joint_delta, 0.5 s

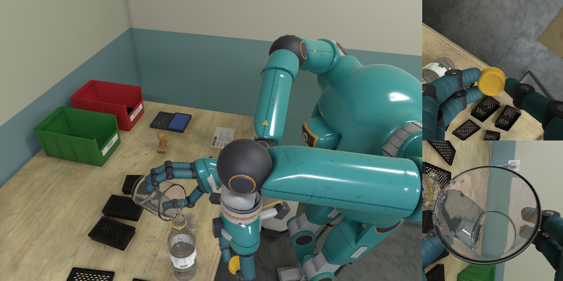R joints 143 -3 -118 60 67 -59 110, 616 231 251, 95 6 -30, 30 3 95, 68, tips 0 -46 145, 12 40 146, -12 38 146. L joints 142 84 -121 82 -61 92 116, 486 414 253, 0 0 -100, -15 99 0, 22, tips 0 20 145, 12 -20 146, -12 -17 146. Torso joints 458. Camera 567 709 778, -10 -77 -63, -99 14 -1

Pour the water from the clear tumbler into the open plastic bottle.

R504491494498492490497485t500516498i500488498m500488498 L500500500500500500500486t500487496i500510496m500510497
